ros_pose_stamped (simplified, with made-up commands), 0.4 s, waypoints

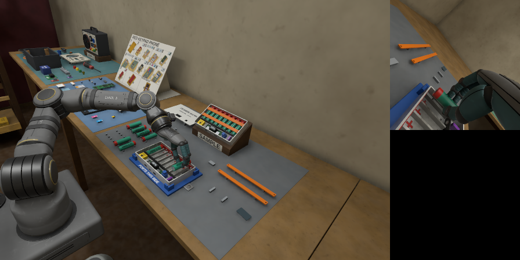R 414 -172 57, -7 -35 -93, 2 -94 35, 13, tips 12 26 104, 20 52 105, 5 52 106. Base. Camera 51 -585 508, 60 61 -52, 73 -68 6
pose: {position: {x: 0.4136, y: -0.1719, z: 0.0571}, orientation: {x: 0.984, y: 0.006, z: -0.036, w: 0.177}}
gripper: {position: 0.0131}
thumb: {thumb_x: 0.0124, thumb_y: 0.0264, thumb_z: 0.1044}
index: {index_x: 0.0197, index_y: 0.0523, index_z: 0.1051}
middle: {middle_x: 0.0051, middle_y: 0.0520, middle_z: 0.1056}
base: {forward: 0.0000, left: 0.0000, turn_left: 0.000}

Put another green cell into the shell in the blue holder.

pose: {position: {x: 0.4148, y: -0.1708, z: 0.0426}, orientation: {x: 0.984, y: 0.012, z: -0.038, w: 0.172}}
gripper: {position: 0.0004}
thumb: {thumb_x: 0.0128, thumb_y: 0.0374, thumb_z: 0.1013}
index: {index_x: 0.0195, index_y: 0.0479, index_z: 0.1033}
middle: {middle_x: 0.0049, middle_y: 0.0468, middle_z: 0.1036}
base: {forward: 0.0000, left: 0.0001, turn_left: 0.000}
